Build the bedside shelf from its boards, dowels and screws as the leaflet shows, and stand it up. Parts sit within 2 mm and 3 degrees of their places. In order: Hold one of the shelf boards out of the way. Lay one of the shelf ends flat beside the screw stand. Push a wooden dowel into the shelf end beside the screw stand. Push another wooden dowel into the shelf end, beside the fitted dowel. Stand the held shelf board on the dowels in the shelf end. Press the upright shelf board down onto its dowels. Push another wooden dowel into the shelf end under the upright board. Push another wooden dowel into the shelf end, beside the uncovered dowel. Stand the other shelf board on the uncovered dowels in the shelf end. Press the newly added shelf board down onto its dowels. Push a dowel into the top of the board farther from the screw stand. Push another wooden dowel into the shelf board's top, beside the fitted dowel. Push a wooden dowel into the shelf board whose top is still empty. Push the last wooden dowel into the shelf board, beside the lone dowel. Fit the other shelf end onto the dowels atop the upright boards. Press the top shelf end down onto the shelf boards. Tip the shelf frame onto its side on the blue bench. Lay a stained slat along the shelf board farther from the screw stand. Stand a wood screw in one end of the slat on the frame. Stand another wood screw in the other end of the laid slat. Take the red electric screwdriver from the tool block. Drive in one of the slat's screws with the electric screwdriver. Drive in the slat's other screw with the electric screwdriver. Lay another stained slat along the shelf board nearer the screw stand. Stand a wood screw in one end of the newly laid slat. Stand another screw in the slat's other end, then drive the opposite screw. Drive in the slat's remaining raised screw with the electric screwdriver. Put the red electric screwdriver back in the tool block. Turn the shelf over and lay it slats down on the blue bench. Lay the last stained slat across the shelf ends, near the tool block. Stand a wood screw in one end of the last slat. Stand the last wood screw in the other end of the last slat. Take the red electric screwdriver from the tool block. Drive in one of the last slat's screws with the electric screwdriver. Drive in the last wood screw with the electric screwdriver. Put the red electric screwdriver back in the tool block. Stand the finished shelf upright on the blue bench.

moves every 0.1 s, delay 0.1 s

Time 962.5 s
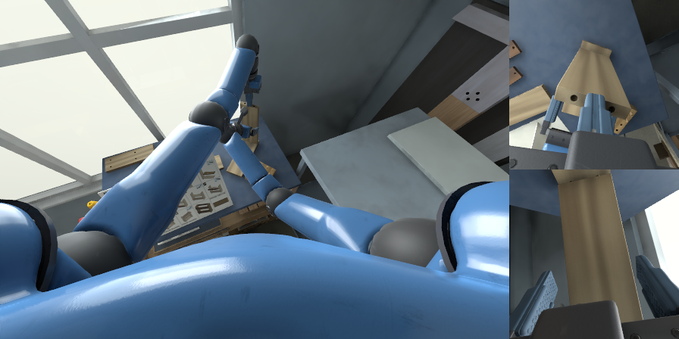C562 R492662398530563572408500538094e523636294 L495636407500600501597500476000e472583332 E498562

L495529504
L499529502
L503530501
L499530503
L495530504
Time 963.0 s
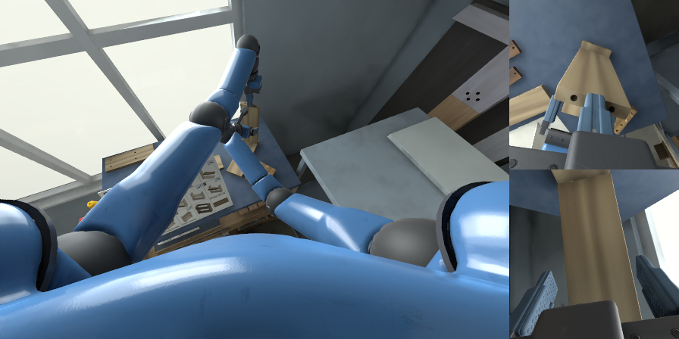C562 R492662398530563572408500538094e523636294 L496636407500600501597500476000e472583332 E498562

L499530502
L503530501
L499530503
L495530504
L499530502
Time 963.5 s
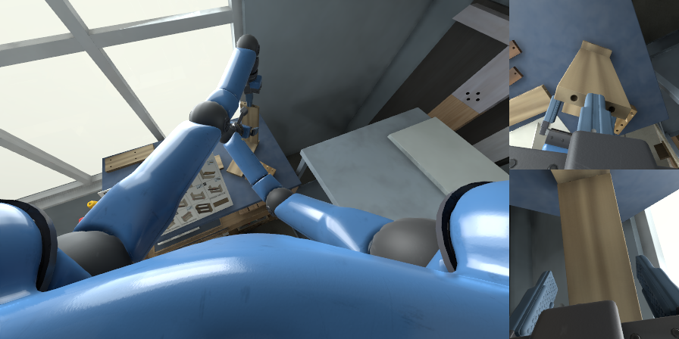C562 R492662398530563572408500538094e523636294 L495636407500600501597500476000e472583332 E498562

L503530501
L499530503
L495531504
L499531502
L503531501
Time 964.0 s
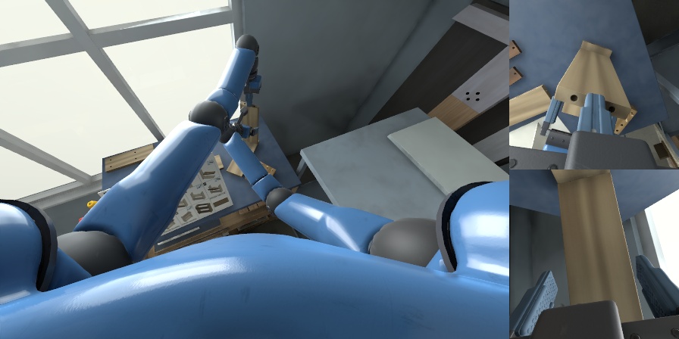C562 R492662398530563572408500538094e523636294 L495636407501600501597500476000e472583332 E498562

L499531503
L495531504
L499530502
L503530501
L499530503
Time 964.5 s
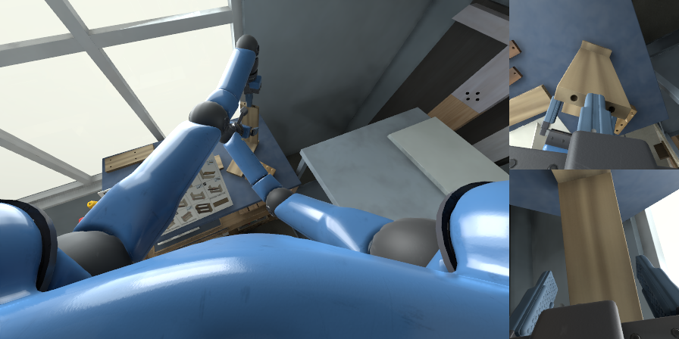C562 R492662398530563572408500538094e523636294 L495636407500600501597500476000e472583332 E498562

L495530504
L499530502
L503530501
L499530503
L495530504
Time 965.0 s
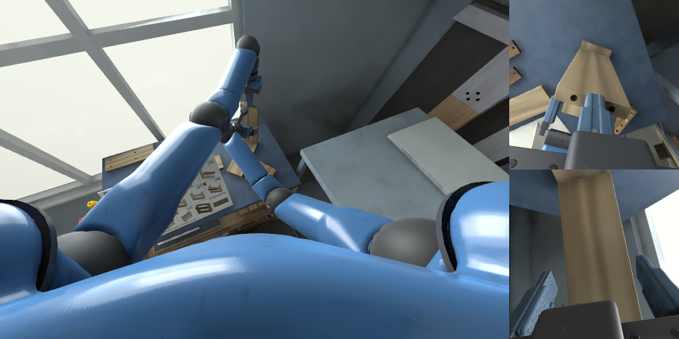C562 R492662398530563572408500538094e523636294 L496636407500600501597500476000e472583332 E498562

L499530502
L503530501
hold
L498530502
L498530503
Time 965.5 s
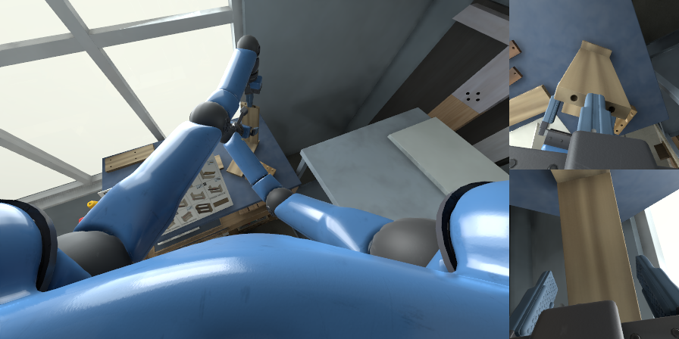C562 R493662398530563572408500538094e523636294 L496637407500600501597500476000e473583332 E498562

hold
hold
hold
L497528503
L496526504
L500526502
